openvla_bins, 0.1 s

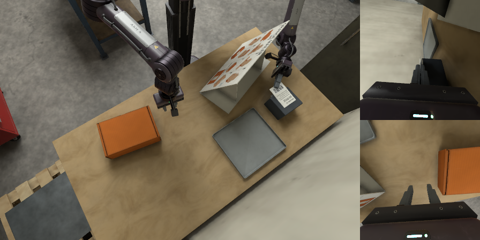R -45 -59 819, -1 32 95, -93 35 -12, 36. L 479 -168 926, -38 90 -22, 2 24 97, 0. Base. Camera 1786, 1 -32 -95

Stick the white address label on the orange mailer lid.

128 128 128 128 128 128 84 127 122 119 128 128 128 0 128 128 128
